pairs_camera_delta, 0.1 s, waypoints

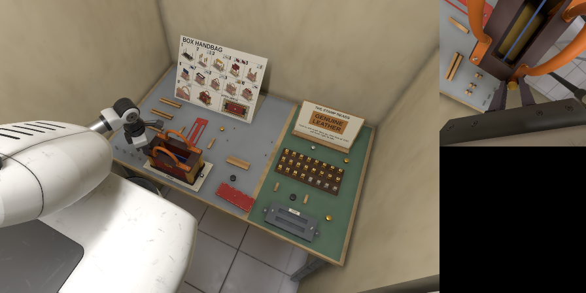R -285 9 1038, 4 55 84, 39 76 -52, 25. Base. Camera 1007, -4 -54 -84

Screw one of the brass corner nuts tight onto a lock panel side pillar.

position x=+0 y=+0 z=+0 rotation rx=-1.2 ry=-15.2 rz=-23.5 | base forward=-1 left=+0 turn_left=+0.0
